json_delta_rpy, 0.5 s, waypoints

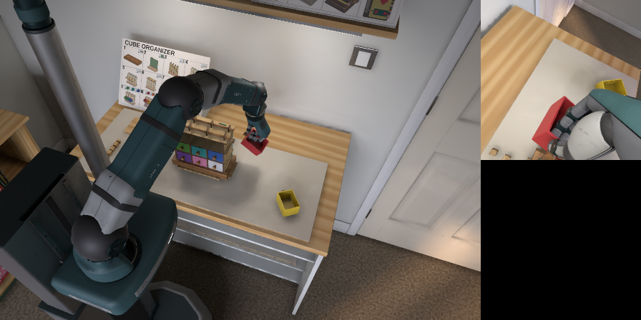R 211 622 198, -55 27 -79, 79 -13 -59, 0, tips 15 41 123, 21 55 124, 5 56 125. Base. Camera 448 -251 1108, -19 62 -76, 94 33 3

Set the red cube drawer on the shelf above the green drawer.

{"arm": {"position": {"x": -16.8, "y": -100.0, "z": 73.5}, "rotation": {"roll": 2.2, "pitch": -13.4, "yaw": 39.4}, "thumb": {"thumb_x": 1.0, "thumb_y": 10.9, "thumb_z": -4.0}, "index": {"index_x": -0.2, "index_y": -6.9, "index_z": -2.7}, "middle": {"middle_x": 0.1, "middle_y": -4.9, "middle_z": -2.1}}, "base": {"forward": 0.3, "left": 0.0, "turn_left": 0.0}}
